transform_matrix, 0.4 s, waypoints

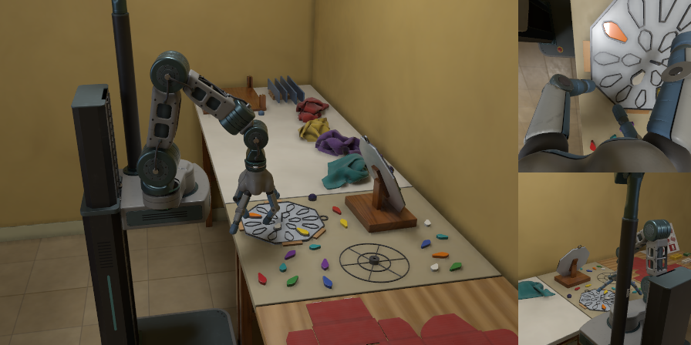R 291 -205 66, 0 1 -100, 74 -67 0, 49, tips 0 -34 157, 124 0 138, 0 34 157, -123 0 138. Base. Camera 23 -1645 884, 17 89 -42, 98 -19 0
matrix: 0.668 0.744 0.003 0.291 0.744 -0.668 0.010 -0.205 0.009 -0.004 -1.000 0.066; gripper: 0.049; thumb: 0.000 -0.034 0.157; index: 0.124 0.000 0.138; middle: 0.000 0.034 0.157; ring: -0.123 0.000 0.138
base: 0.000 0.000 0.000

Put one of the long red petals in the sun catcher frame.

matrix: 0.872 0.489 0.004 0.277 0.489 -0.872 -0.002 -0.321 0.003 0.004 -1.000 0.066; gripper: 0.050; middle: 0.000 0.034 0.158; ring: -0.124 0.000 0.138
